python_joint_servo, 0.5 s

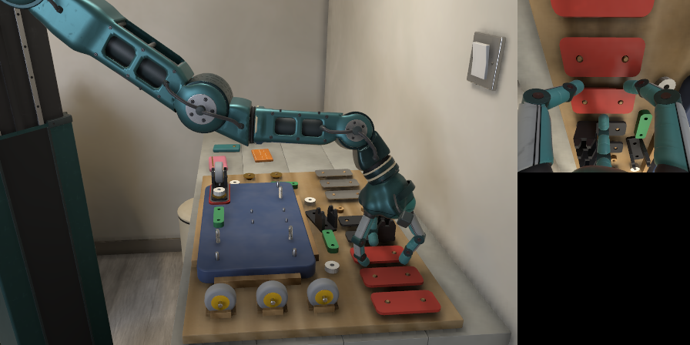R joints -32 46 41 -19 -50 -149, 599 289 845, 0 0 -100, -99 -15 0, 67, tips 0 -42 152, 36 21 152, -36 21 152. Torso joints 705. Base. Camera 825 -433 1323, -53 75 -40, 82 57 -1
arm.servo_j([-0.556, 0.799, 0.709, -0.337, -0.880, -2.604])
arm.gripper.move(0.067)
arm.move_thumb(0.000, -0.042, 0.152)
arm.move_index(0.036, 0.021, 0.152)
arm.move_middle(-0.036, 0.021, 0.152)
torso.move(0.705)
base.move(0.000, 0.000, 0.000)

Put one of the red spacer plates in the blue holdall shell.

arm.servo_j([-0.556, 0.802, 0.702, -0.338, -0.876, -2.602])
arm.gripper.move(0.038)
arm.move_thumb(0.000, -0.032, 0.152)
arm.move_index(0.026, 0.015, 0.152)
arm.move_middle(-0.027, 0.015, 0.152)
